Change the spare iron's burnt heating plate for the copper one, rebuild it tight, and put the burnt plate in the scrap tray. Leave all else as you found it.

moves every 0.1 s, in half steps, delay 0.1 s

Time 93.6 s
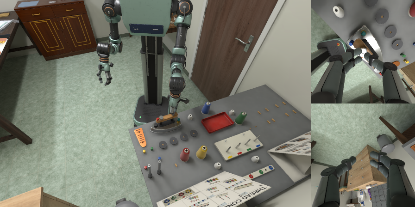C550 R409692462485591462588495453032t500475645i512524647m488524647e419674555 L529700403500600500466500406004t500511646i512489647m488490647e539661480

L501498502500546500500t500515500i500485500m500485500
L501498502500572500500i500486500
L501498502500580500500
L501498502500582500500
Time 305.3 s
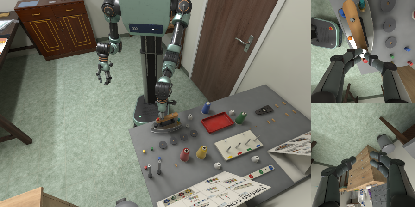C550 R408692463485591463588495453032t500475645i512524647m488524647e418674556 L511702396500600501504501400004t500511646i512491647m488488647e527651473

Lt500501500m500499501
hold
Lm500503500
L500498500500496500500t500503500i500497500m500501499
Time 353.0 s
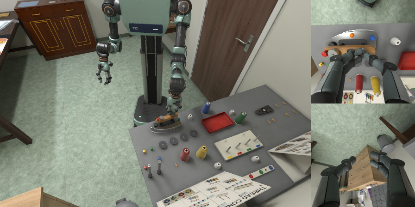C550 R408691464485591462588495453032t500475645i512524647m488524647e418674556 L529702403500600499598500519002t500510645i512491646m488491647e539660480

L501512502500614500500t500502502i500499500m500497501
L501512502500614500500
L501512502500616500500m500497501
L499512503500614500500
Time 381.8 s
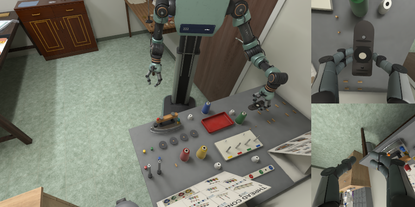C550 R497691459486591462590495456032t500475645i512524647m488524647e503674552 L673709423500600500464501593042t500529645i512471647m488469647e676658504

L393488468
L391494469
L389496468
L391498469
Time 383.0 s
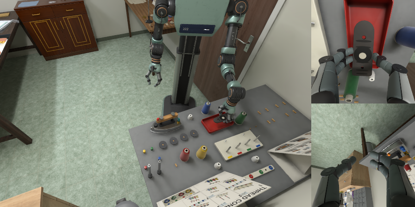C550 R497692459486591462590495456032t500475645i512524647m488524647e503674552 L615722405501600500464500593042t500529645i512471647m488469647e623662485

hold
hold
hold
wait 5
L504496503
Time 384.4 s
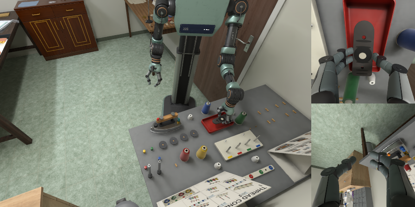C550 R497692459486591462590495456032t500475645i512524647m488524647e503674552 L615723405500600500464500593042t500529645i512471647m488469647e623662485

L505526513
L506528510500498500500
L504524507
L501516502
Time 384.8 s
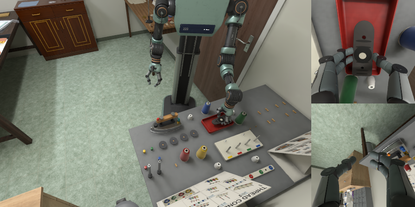C550 R497692459486591462590495456032t500475645i512524647m488524647e503674552 L616729407500600500463500593042t500529645i512471647m488469647e624663486

hold
hold
hold
L500498504
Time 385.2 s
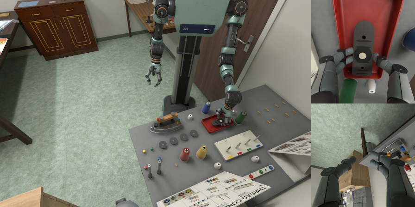C550 R497692459486591462590495456032t500475645i512524647m488524647e503674552 L615731407500600500463500593042t500529645i512471647m488469647e624663486

L500502504
L501504502
L500504500
L500504500
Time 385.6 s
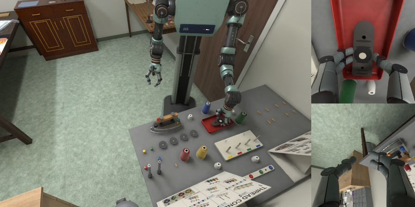C550 R497692459486591462590495456032t500475645i512524647m488524647e503674552 L616732407500600500463500593042t500529645i512471647m488469647e624663486

L501506502
L499496503
hold
hold
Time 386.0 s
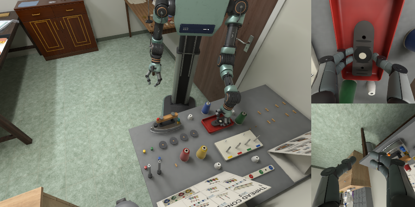C550 R497692459486591462590495456032t500475645i512524647m488524647e503674552 L615732407501600499463501593042t500529645i512471647m488469647e624663486

hold
hold
hold
Lt500483495i500513497m500515496
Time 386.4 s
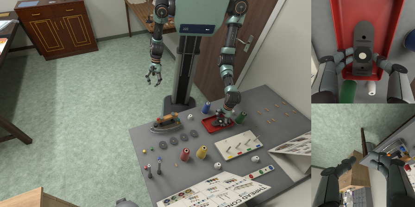C550 R497692459486591462590495456032t500475645i512524647m488524647e503674552 L615732407500600500463500593042t500529645i512471647m488469647e624663486

Lt500501500i500501500m500501500
L501494502t500502500i500499500m500499500
L501490502t500502500i500497500m500497500
L501482502t500501500
L500472504i500497500m500498500
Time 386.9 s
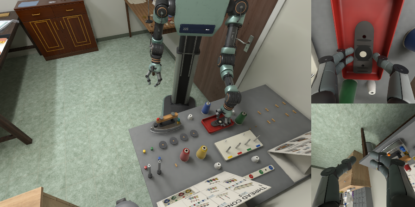C550 R497692459486591462590495456032t500475645i512524647m488524647e503674552 L615731407500600500463500593046t500532645i512469647m488468647e624663486

L499456503t500502500
L501440502
L501422502
L499414503m500501500
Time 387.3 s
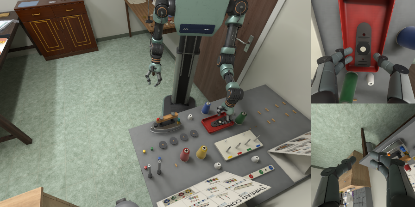C550 R497692459486591462590495456032t500475645i512524647m488524647e503674552 L616723407500600500463501593050t500534645i512467647m488466647e624664487

L500418500
L500426500
L501444502
L501464502
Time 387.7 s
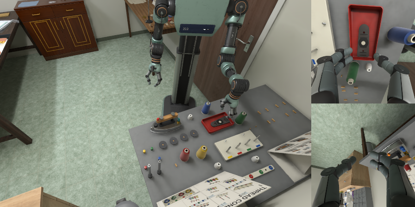C550 R497692459486591462590495456032t500475645i512524647m488524647e503674552 L615705407500600499463501593050t500534645i512467647m488467647e623663485

L501482502
hold
hold
hold
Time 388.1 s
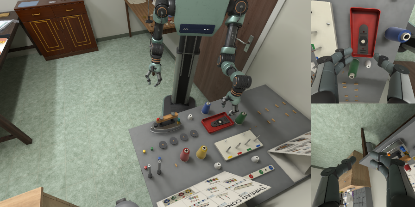C550 R497692459486591462590495456032t500475645i512524647m488524647e503674552 L616701407500600500463500593050t500534645i512467647m488467647e623662484

hold
hold
hold
hold
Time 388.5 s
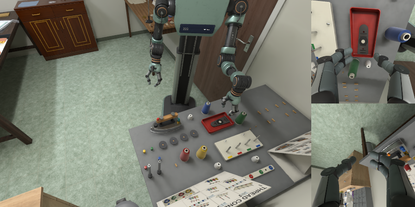C550 R497692459486591462590495456032t500475645i512524647m488524647e503674552 L615701407500600500463500593050t500534645i512467647m488467647e623662484

hold
hold
hold
hold
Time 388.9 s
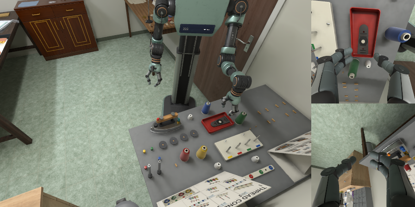C550 R497692459486591462590495456032t500475645i512524647m488524647e503674552 L615701407500600500463500593050t500534645i512467647m488467647e623662484

done
